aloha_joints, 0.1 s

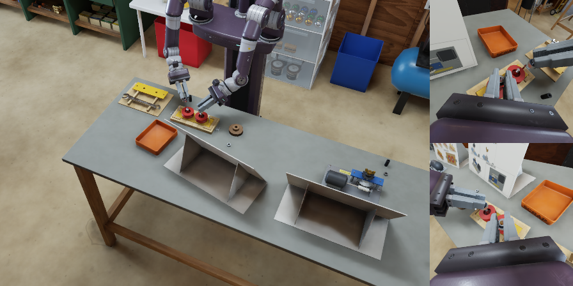R joints 1 19 61 85 -53 -48 -167, 510 -62 127, 60 59 -54, 70 -71 0, 15. L joints -4 14 82 61 -57 -42 -156, 527 33 109, 59 -60 -54, -71 -71 0, 14. Torso joints 786. Base. Camera 1758 641 1452, -60 -26 -76, -41 91 1
[-0.068, 0.240, 1.425, 1.061, -0.993, -0.726, -2.727, 0.15, 0.016, 0.330, 1.071, 1.492, -0.934, -0.843, -2.911, 0.16, 0.786, 0.000, 0.000, 0.000]

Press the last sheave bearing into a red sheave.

[-0.070, 0.250, 1.429, 1.051, -0.985, -0.727, -2.735, 0.00, 0.016, 0.331, 1.071, 1.491, -0.934, -0.843, -2.911, 0.00, 0.786, 0.000, 0.000, 0.000]
